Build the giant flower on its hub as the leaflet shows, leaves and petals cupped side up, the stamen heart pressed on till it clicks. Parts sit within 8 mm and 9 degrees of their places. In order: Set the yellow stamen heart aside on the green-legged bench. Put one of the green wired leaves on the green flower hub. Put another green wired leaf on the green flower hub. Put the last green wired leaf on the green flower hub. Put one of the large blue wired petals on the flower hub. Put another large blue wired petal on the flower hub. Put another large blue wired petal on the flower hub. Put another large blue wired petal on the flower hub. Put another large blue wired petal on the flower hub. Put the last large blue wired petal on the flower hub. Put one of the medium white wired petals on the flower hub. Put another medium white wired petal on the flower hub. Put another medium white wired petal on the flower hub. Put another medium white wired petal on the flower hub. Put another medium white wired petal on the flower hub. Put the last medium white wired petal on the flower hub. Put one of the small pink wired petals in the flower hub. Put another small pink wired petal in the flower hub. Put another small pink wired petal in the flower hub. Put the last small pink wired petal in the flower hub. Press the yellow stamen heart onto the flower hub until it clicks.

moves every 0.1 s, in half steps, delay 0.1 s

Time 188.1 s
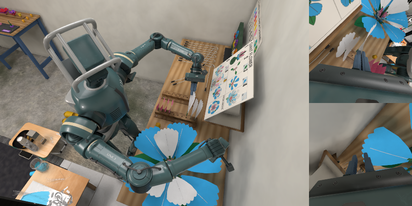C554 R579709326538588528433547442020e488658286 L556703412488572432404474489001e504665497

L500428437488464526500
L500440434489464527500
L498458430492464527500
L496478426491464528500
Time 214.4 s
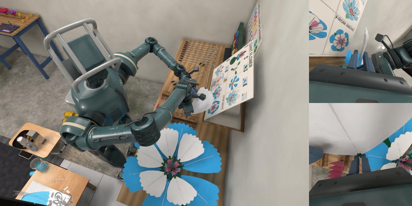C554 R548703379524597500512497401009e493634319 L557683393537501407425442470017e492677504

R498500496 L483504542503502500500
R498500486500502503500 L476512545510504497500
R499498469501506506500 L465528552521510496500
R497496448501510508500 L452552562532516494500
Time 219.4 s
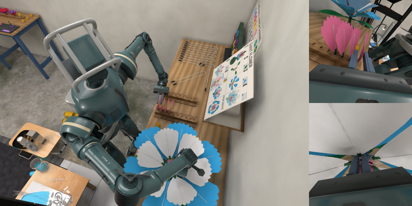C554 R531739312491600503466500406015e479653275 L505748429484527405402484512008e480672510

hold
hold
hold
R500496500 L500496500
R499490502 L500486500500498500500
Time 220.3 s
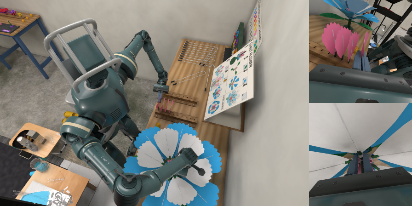C554 R531735312491600503466500406015e478650275 L505742429485527405402486512002e478666511

R498456539495492494505 L495456486498500503500
R499456550491490488500e510460526 L496448466496500512500
R498456564488488486500e515454537 L500442447495500519500
R495454579488484483500e517452546 L510440435496498522500
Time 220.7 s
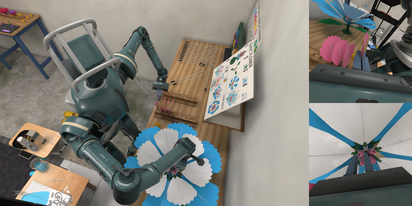C554 R531726322498600497472496404020e480641280 L504732424483524404403480512002e477663512

R490454585488482483500 L527440432497494520500
R484454586488484483500 L548440434498488519500
R481456587489484481500 L572442439499484514500
R481456587492484481500 L591446447500480510500
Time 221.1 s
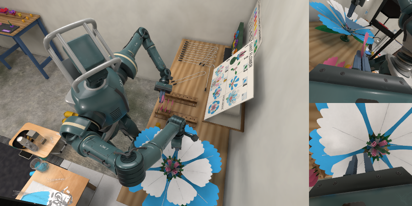C554 R529715341512599488483490402020e483631293 L512719409485520403406466507002e480667511

R486458587492486481500 L596448450498476506500
R490458588491488478500 L590452448498476503500
R494460586493488477500 L574454443495482504500e541530479
R499466577494490478500 L553454437492486504500e544526476
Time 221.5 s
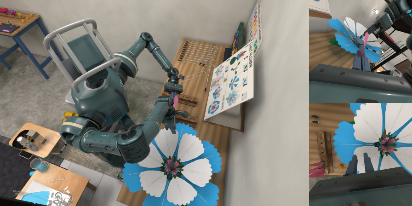C554 R526705361529594483491485402020e485623308 L531707397500518402408462493002e488675507

R505474562496492482500 L531456433492490504500e544522473
R507484546497494485500 L511458430492494504500
R510494530497496490500 L499466442492498504500
R511506516499498494500 L494478462493500502500
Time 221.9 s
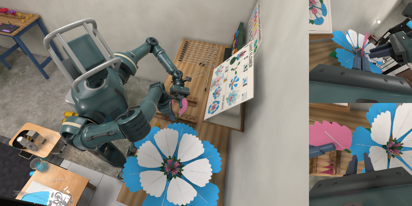C554 R527701373542589481495482402020e486620319 L537697382505512401409459490002e497679501

R510508507 L495488481
R503504502 L498496493
L498500499
hold
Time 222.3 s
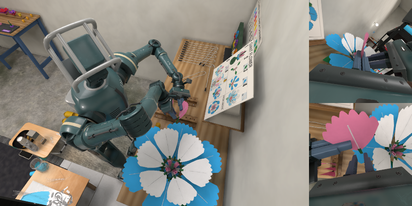C554 R528702375544588482495482402020e486621320 L536695379505510401410458491002e498680500

hold
hold
R505508496497498500500
R511516496496496502500e504506508
R514522495
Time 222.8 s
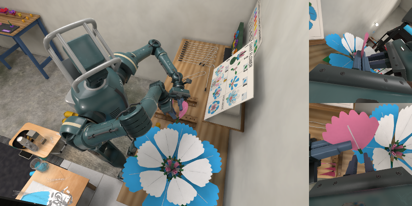C554 R529703374544588481496481402020e487621321 L536695379505510401410458491002e498680500

R512524494
R508520496
R507514498
hold
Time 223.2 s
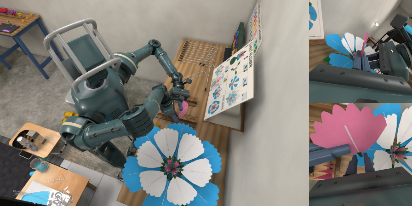C554 R531707373543588481497480402020e488624321 L536695379505510401410458491002e498680500

R501502498
R500500500500500500480
hold
hold
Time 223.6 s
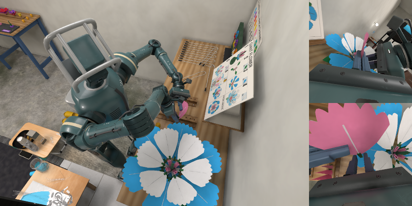C554 R532708373543588481497480402011e488624321 L536695379505510401410458491002e498680500

hold
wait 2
L500500500500500500516
hold
hold
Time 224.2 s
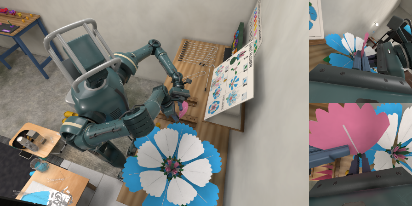C554 R532708373543588481497480402009e488624322 L536695379505510401410458491009e498680500

hold
L501500506
L499498514
L498496529
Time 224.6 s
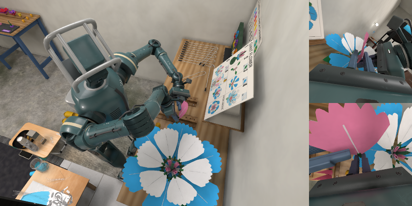C554 R532708373543588481497480402009e488624322 L536695380505510401410458491018e497679501

L497496543
R502496494500502500500 L494502554503502500500
R507492485503506500500 L487510563507504498500
R514486465507516500500 L480528575514506495500
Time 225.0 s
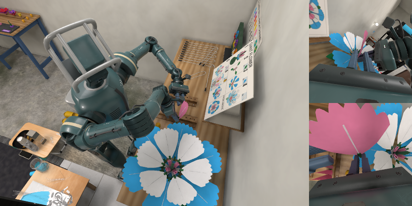C554 R532707372543588481496481402009e488624320 L535695390504512401410458491018e489674506

R522480441512528501500 L471548586520508493500
R525482418514538501500 L464562593522510491500
R518492401515544504500 L462568595519510489500
R508510388517548508500 L462572595513510490500
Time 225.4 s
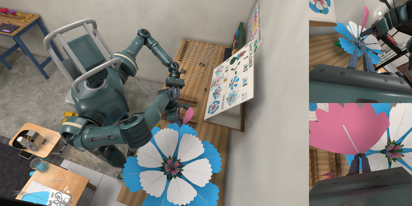C554 R536704358538590480473490404009e485624306 L528706409499525403407465491018e477663512

R499526380518552509500e473516416 L462574592509512489500
R488540377517554511500e471520420 L463578588504512488500
R483544378514554511500e468528420 L464582583501512488500
R481546384514552511500e464530425 L469584567499514489500
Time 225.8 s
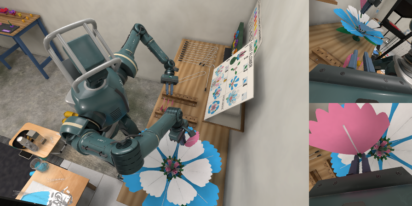C554 R535710331523595481438499422009e478629287 L520723429494531405403474497018e473659513

R478544387515550509500e460542421 L475584546496516489500
R479542403514546508500e462554425 L480578525495514491500
R480538424510536507500e469546446 L486568505493512492500
R485532453506524505500e480538464 L492550491495508494500
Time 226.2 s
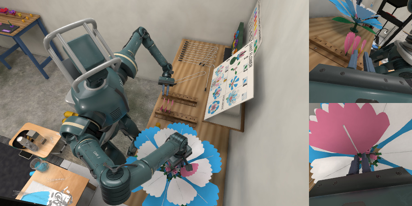C554 R530720308510599486414501449009e470639272 L515740438487528405402482508018e479668511

R489526481503514502500e490528480 L495530486497504498500
R494516495e497518490 L497514488
R497506500 L498506493
R499502502500500500500
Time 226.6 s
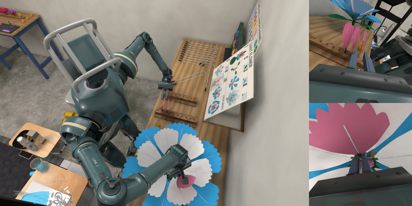C554 R528725303507599487410501457009e469643269 L514746436485525405402484512018e481672510

hold
R500500500
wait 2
L501500498501500498500
R502502501 L502500494503502500500
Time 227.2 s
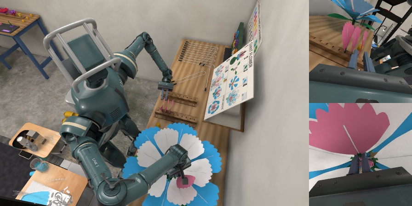C554 R528725303507599488410501457009e469643269 L514746436485526405402484511018e481672510

R500504503500502500500 L500500490503502500500
R499508504 L499500489
R496508505 L497502490
R496508505 L497504490
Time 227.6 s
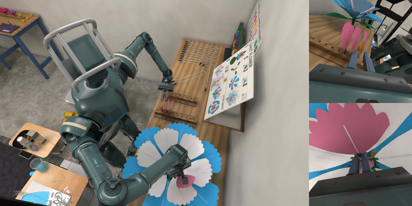C554 R528726304507599487409501458009e469644269 L514746434484527405402484512018e482672510

R498508506 L499504489
R498508506 L500502490
R496508505 L499502492
R496508505 L497502490
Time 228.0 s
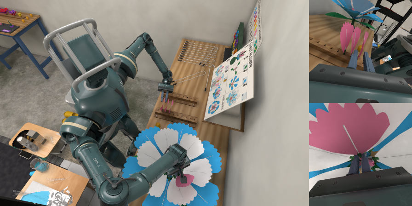C554 R527728305507599487409501458009e470644270 L513747431484527405402484512018e482673509

R498508506 L499504489
R499510504 L499504489
R499510504 L497504490
R498508506 L497502490
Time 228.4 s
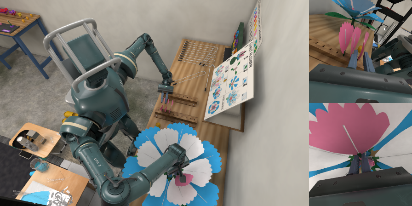C554 R527730306507599487409501458009e471645270 L513748429484527405402484512018e483674509

R498508506 L500502490
R498508506 L500504490
R498508506 L499502492
R498508506
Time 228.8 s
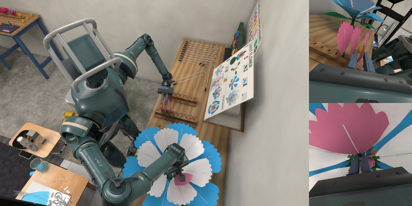C554 R526732307507599487409501458009e472646270 L513748427484527405402484512018e483675509

R498508506
R498508506
R499506504
R499504502
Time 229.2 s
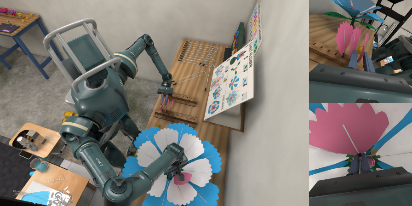C554 R526733308507599487409501458009e472646271 L512748427484527405402484512018e483675509

hold
hold
R500500500500500500500
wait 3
R500500500500500500510 L500500500500500500482
R500500500500500500507
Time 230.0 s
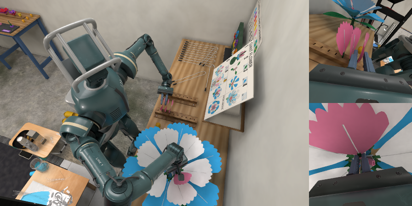C554 R526733308507599487409501458009e472646271 L512748427484527405402484512018e483675509

hold
hold
hold
hold
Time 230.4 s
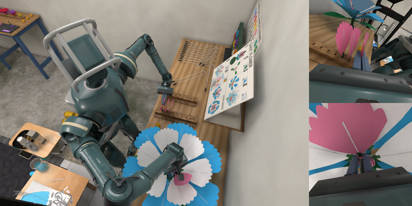C554 R526733308507599487409501458016e472646271 L512748427483527405402484513002e483675509

L503498500
L500488500500498500500
L500474500500498497500
L499466502498498496500
L497462500
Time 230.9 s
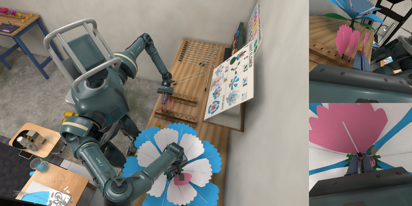C554 R526733308507599487409501458016e472646271 L512744427485527405402486512002e481672510

L495454496
R499496502 L495446486499502504500
R498486506 L497436468499502514500
R500474507500496500500 L505430451499500522500
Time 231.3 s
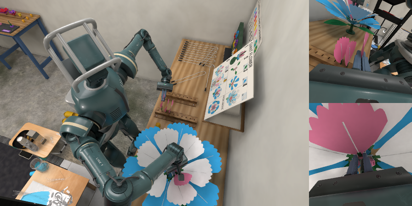C554 R526733309507599487409501458016e472646271 L511734425484526405402483512001e478666511

R505462506497492500500 L515428438498496526500
R517452508493482500504 L528428431496494525500
R536446512488466499500 L548428428497492520500
R549442525486456499500 L566430430499488517500
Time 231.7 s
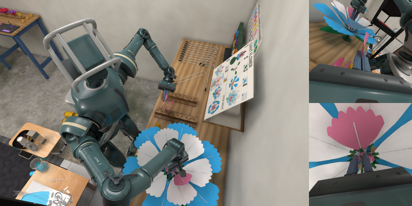C554 R528723311509598484414499448020e473641273 L516717410482522404406466510001e482668510

R549442551486450499500 L582432429499482514500
R547442574487446497500 L591434431497478510500
R544442597488446496500e539468570 L596436430494476508500
R543440611488444496500e539468580 L599438430491476508500e564522459
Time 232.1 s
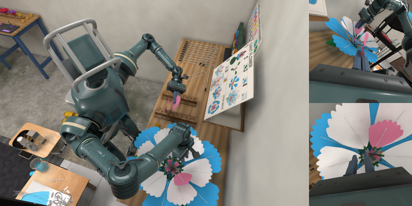C554 R539710323518596479441493420020e481635286 L534702395493519402409458498001e493676504

R541438614488442496500e535474582 L601440431490474507500
R540438612488442496500 L596444435490474507500
R539438610486444495500 L582452442488476509500
R536446604485448496500 L565462454488480506500
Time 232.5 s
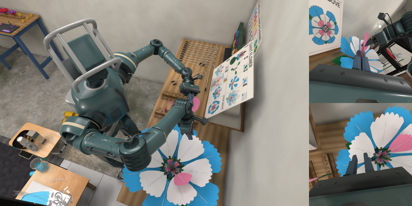C554 R548696349530593480480485403020e488630305 L555689380509512401414452486001e506679493

R531460587490456497500 L544478473493486502500
R524474564494466498500 L527488485496490502500
R518492536496480499500
R512504517497490498500 L502500497
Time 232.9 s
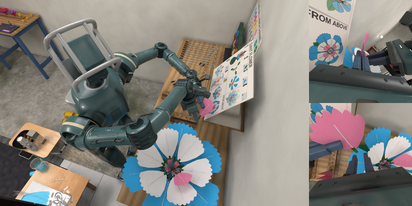C554 R554688366537591482509478403020e491630316 L564684374518507402416449481001e510679490

R507506508 L500502500
hold
hold
hold
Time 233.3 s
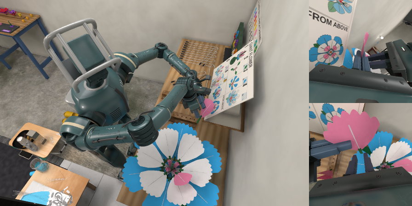C554 R556689367538591482511476404020e491630317 L564684374519507402416449481001e510679490

hold
R505508496500498503500
R510518493
R513524493
R512524494499500502500
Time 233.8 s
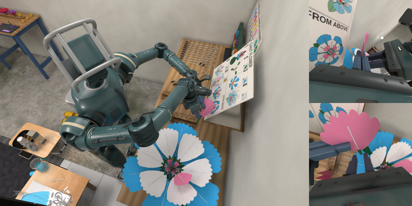C554 R557692366537591483513477404020e492633317 L564684374519507402416449480001e510679490

R507522498
R504514498
R503506500
hold
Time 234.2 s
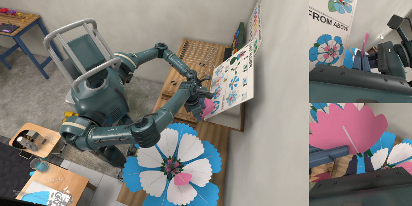C554 R559696366536591482513476404020e493634317 L564684374519507402416449480001e510679490

hold
R500500500500500500480
hold
hold
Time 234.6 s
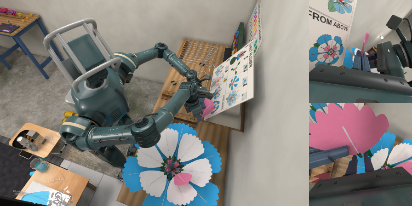C554 R559696366536591482513476404012e493635317 L564684374519507402416449480001e510679490

hold
hold
hold
L500500500500500500516
hold
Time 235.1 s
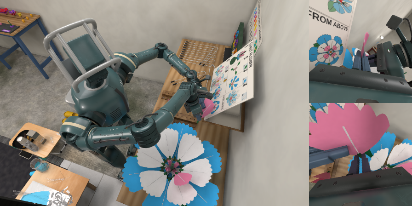C554 R559696366536591482513476404009e493635317 L564684374519507402416449481003e510679490

hold
hold
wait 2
L498500506
L497498518
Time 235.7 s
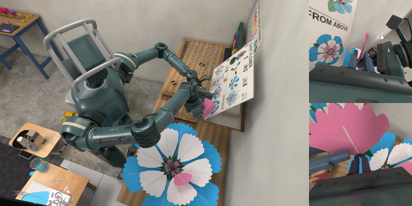C554 R559696366536591482513476404009e493635317 L564684374519507402416449481017e510679490

R500500500 L495498529
L492498540
R500502497500496500500 L487502540504504498500
R496504492496490502500 L483510532511508499500
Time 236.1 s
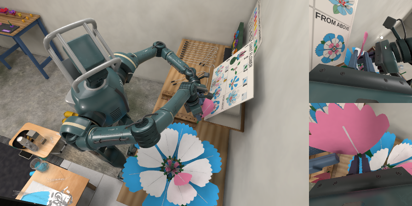C554 R559696366536591482513476404009e493635317 L562684381518507402416449480017e505678495

R492508484492478504500 L473524522522516494500
R488512473487466507500 L461540515532524492500
R484516462483454509500 L451556515541530489500
R480520454477444513500 L443568519551536486500
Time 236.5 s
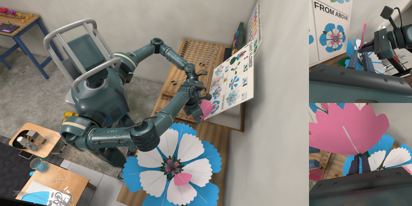C554 R557698361536592483533470411009e492635311 L555691386505525403411457484017e504673497

R476522449476440515500 L436574527555538484500
R475522450476438515500e484496455 L435574536555538484500
R475522450476438515500 L434572540555540484500
R474520452478440516500 L437568542556540483500e516478489
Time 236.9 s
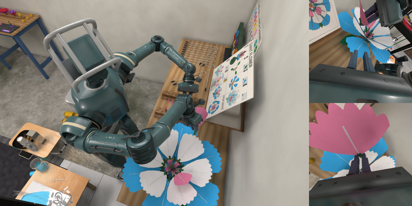C554 R551703350535592482572462442009e489634301 L541707392485562423404473497017e505669496

R474518452481440515500 L441562540556540483500
R474516452479440514500 L445556539557540485500
R473516454479442514500 L450552535557538485500
R471518455481442515500 L457544530555538484500
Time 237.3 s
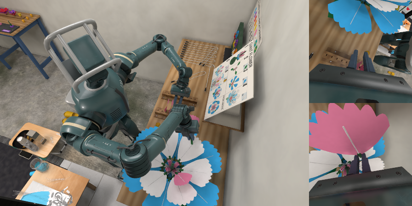C554 R545707340533593482593465487009e484636291 L528720402477590462403482518017e511666490

R469516456482444517500e476498462 L463538525556538483500
R469514456484446518500 L467532520556536480500
R470512457484446518500 L471526518554536479500
R469514458485446519500 L473522515554536479500
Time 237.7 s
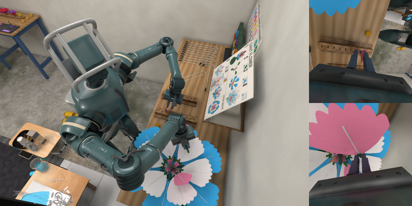C554 R539710330528594483592478531009e479636282 L520729407487599509409484538017e523663475

R469512458485448519500 L479518511551532479500
R467512457487448520500 L483518509542526482500e532494409
R468510460488448519500 L489518511529520485500e519488429
R466510462490450520500e477502475 L494516511517512491500e510486455
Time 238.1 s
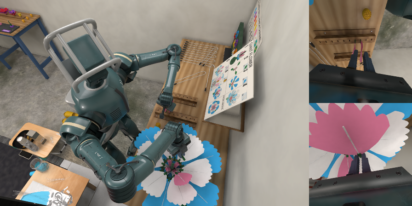C554 R532713321521596483574496567009e473638275 L515733410508590543417482552017e530662455

R467510464491450521500e477500477 L497512508510506497500e505490476
R467512467493448522500
R466512472494448521500 L500502500500500500500
R465512476497448520500
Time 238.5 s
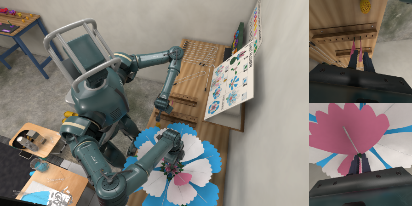C554 R524716313512598483542510590009e468639270 L515735411512586549419481555017e531660452

R465512480501448521500
R465514486504446521500
R466514492506444522500
R465516496509446522500e489510489
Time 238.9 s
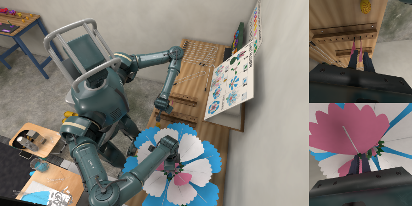C554 R516719309503599488501512599009e464643265 L515735411513587548418481555017e531660452

R468518498510450520500
R474520500509454517500
R485518503507466513500
R494518505504478508500
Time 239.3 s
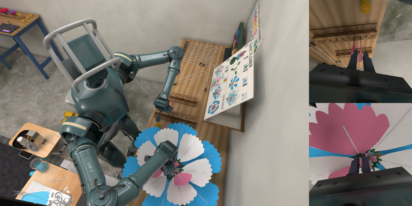C554 R510723309492599494464503593009e463646264 L515735411512587548418481555017e531660452

R499514504502488504500
hold
hold
hold
